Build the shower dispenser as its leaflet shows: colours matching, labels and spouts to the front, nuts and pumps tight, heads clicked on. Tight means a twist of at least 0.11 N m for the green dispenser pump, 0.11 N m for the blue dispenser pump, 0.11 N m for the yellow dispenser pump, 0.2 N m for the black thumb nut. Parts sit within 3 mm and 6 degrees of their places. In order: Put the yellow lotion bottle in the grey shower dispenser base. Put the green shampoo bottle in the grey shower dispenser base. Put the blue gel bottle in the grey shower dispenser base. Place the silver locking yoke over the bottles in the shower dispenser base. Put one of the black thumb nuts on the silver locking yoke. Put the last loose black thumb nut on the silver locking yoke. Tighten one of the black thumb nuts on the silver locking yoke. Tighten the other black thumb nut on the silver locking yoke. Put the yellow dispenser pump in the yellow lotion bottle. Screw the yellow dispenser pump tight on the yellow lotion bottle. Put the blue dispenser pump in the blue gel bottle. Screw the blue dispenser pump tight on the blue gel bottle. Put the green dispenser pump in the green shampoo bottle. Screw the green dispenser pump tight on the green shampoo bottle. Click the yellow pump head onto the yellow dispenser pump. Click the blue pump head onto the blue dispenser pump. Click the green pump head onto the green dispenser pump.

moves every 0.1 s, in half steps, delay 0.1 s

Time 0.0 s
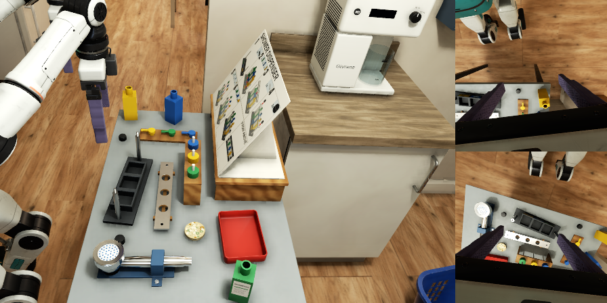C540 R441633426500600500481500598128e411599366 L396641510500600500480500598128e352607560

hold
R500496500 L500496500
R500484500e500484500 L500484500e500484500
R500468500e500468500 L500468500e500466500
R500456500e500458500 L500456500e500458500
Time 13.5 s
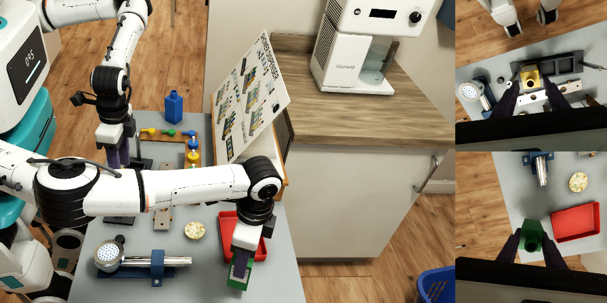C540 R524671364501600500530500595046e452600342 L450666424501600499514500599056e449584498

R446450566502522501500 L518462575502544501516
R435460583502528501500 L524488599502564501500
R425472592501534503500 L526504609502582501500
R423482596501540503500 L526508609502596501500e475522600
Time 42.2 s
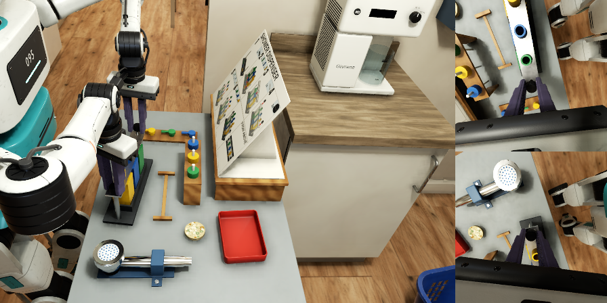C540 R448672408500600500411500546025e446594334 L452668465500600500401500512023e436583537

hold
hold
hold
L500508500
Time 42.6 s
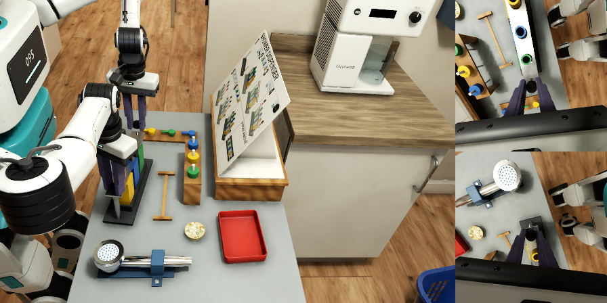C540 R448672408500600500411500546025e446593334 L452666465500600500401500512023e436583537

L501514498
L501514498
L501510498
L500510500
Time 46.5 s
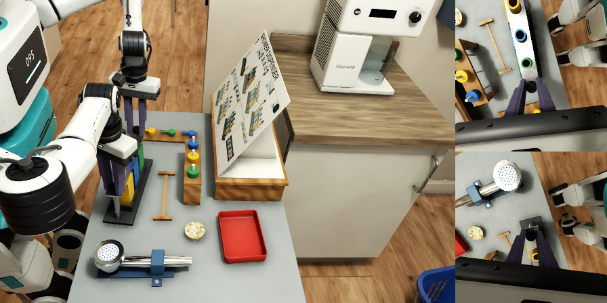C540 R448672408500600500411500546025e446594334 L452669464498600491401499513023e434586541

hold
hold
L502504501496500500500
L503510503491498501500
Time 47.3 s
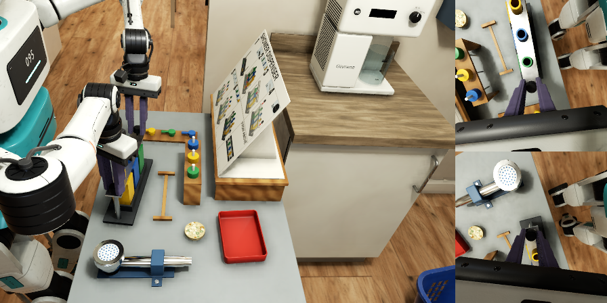C540 R448672408500600500411500546025e446594334 L452670464498599486401500512023e433589544

L499518497
L500522500
hold
hold
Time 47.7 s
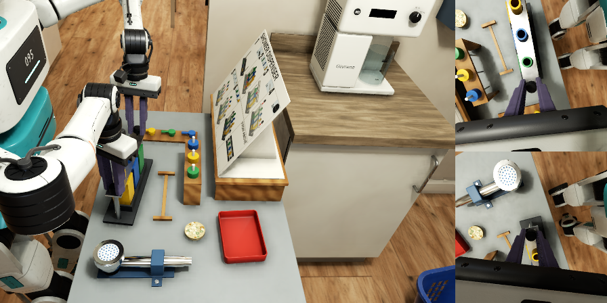C540 R448672408500600500411500546025e446594334 L452670464498599486401500512023e432589544

L500512500
L500502500
L500494500
L500486500
L501486498
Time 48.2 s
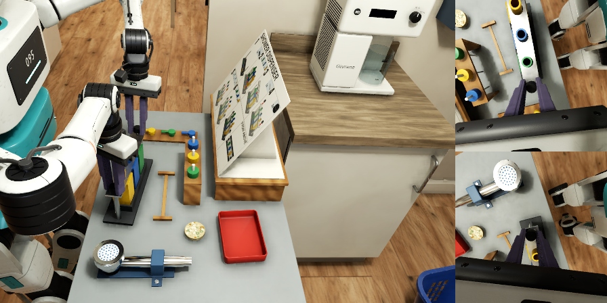C540 R448672408500600500411500546025e446594334 L452669464498599486401500512023e432588544

hold
hold
hold
L500500500509502499500
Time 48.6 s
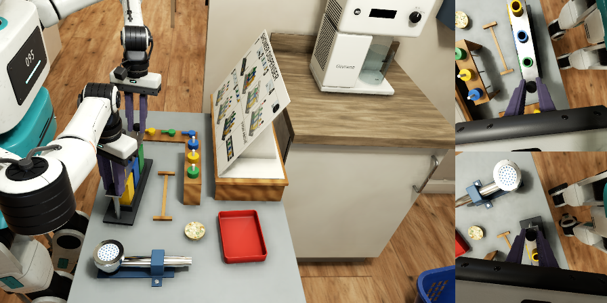C540 R448672408500600500411500546025e446594334 L452668464498599487401500512023e432588544

L499500497519502497500
L499498497519500497500
L501498498514500497500
L500500500510500498500
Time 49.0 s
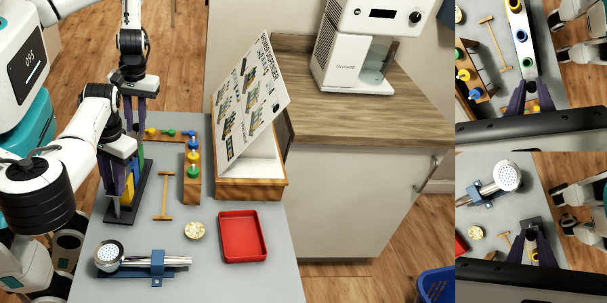C540 R448672408500600500411500546025e446594334 L452668464500600498401500513023e437584537

hold
hold
hold
L500506500
L501512498499500502500
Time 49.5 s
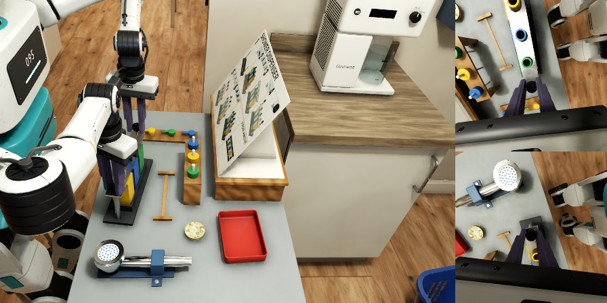C540 R448672408500600500411500546025e446594334 L452668464500600500401500513023e437584535

L500512500
L500510500
L500510500
L501508498
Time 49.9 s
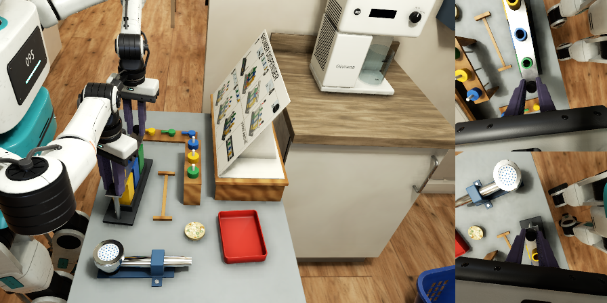C540 R448672408500600500411500546025e446594334 L452670464500600500401500513023e438585535

L501508498e502496496
L500508500
L500506500
hold
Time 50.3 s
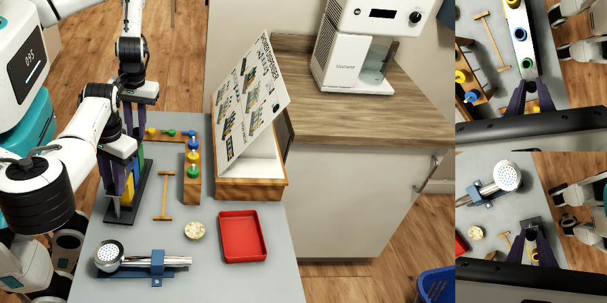C540 R448672408500600500411500546025e446593334 L452672464500600500401500513023e438585535

hold
R501500498500546500500 L497502501500546500500
R501500498500594500500 L495502502500594500500
R501500498498610499500e501494503 L494502504499608502500
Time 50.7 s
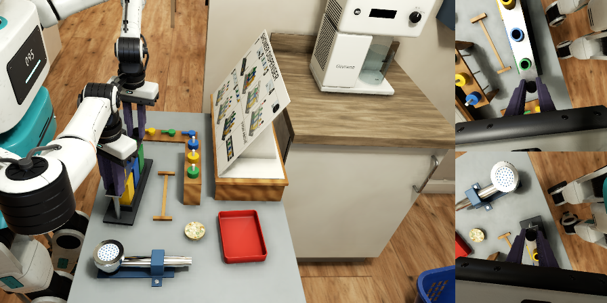C540 R448672408500600500425500566025e446594333 L451672464500600500407500536023e438587535

R501500498500610500500 L496502505499610502500e498506506
R501500498500610500500 L496502505500610500500
R501500498500610500500e500490506 L498502506500610500500
R501500498500610500500 L500502506499610502500
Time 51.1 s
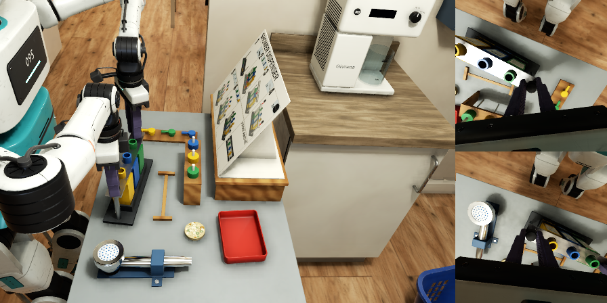C540 R448672408500600500499500600025e446592334 L450672465500600500465500594023e438588537

R501500498500610500500 L500502506499610502500
R501500498500612500500 L501502507499610502500e497508507
R503500499500612500500e500490504 L504502506499610502500
R503500499500610500500 L505502504499610502500
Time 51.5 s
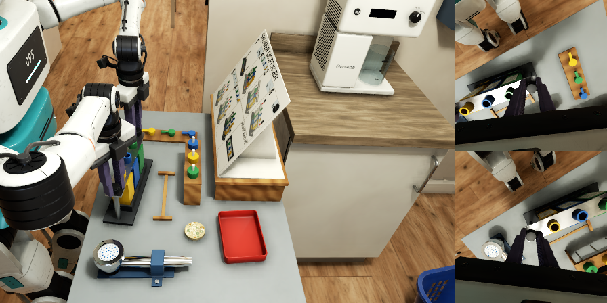C540 R448672408500600500574500567025e446591334 L450672467500600500547500588023e437590539

R501500498500610500500 L505502504499610502500
R500500500500610500500e499492502 L506502502498610499500e498508506
R500500500500610500500 L506502502499610502500
R503500499500610500500 L506502500499610502500
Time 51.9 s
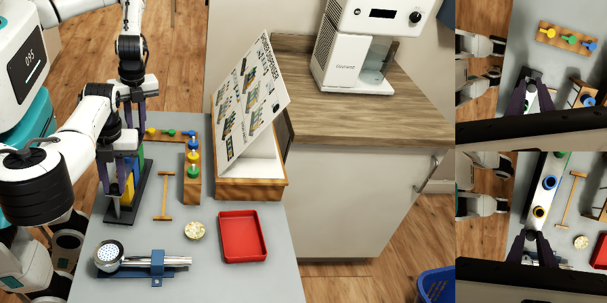C540 R448672408500600500599500489025e446589335 L452672468500600500597500523023e437592540

R503500499500610500500e497490501 L507502499499610502500e502504501
R501500498500610500500 L506502496499610502500
R501500498500610500500 L506502496497610501500
R501500498500610500500e497488501 L504502495497610501500
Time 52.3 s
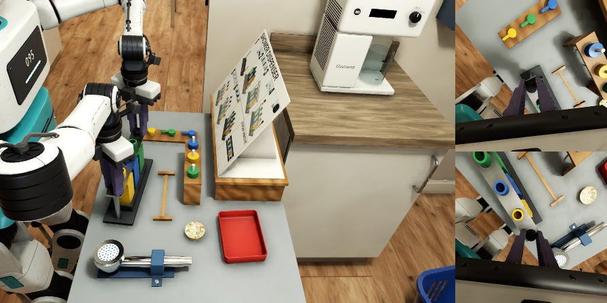C540 R448672408500600500557500418025e446588335 L453672467500600500582500442023e437594539

R503500499500610500500 L504502495500610500500
R503500499500610500500 L503502493500610500500e505502493
R503500499500610500500 L501502492500608500500e504500495
R501500498500610500500 L500502494500610500500e504504495
